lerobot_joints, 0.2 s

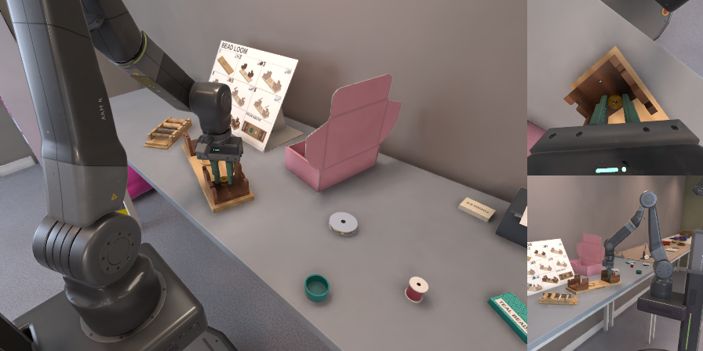R joints -26 24 112 0 45 169, 400 92 47, 0 0 -100, -60 80 0, 26. Torso joints 387. Base. Camera 54 -440 514, 55 59 -59, 72 -70 -3
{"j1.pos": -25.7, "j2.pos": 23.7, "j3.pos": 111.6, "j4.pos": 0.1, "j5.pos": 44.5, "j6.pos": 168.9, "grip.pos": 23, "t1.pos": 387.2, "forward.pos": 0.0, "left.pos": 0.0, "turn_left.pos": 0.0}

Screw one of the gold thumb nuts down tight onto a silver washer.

{"j1.pos": -25.7, "j2.pos": 23.7, "j3.pos": 111.7, "j4.pos": 0.0, "j5.pos": 44.5, "j6.pos": 169.0, "grip.pos": 37, "t1.pos": 387.1, "forward.pos": 0.0, "left.pos": 0.1, "turn_left.pos": 0.0}
